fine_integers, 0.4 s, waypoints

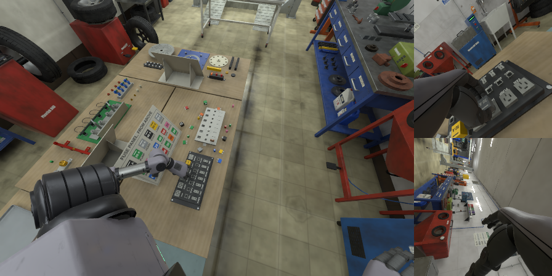R 509 -376 1269, 72 -62 -30, 67 53 52, 96, tips 15 -12 123, 26 105 124, 5 106 125, -16 106 122, -40 102 103. L 215 304 918, 2 -2 -100, -53 85 -3, 22, tips 15 -28 124, 22 -66 125, 5 -65 125, -12 -43 56, -28 -40 51. Base. Camera 201 51 1763, 31 38 -87, 78 -63 0
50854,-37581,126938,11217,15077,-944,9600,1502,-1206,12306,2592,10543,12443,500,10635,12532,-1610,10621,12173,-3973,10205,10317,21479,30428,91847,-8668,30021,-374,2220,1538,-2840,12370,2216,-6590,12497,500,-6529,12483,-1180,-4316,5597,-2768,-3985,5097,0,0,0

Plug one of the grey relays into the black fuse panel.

50858,-37577,126940,11218,15076,-943,9600,1499,-1201,12307,2591,10539,12445,500,10631,12533,-1610,10615,12175,-3972,10200,10320,21568,30537,91431,-8907,29875,-293,759,1784,-5340,11471,2121,-5242,12092,500,-5183,11896,-1160,-4239,5560,-2737,-3952,5131,-1,2,0
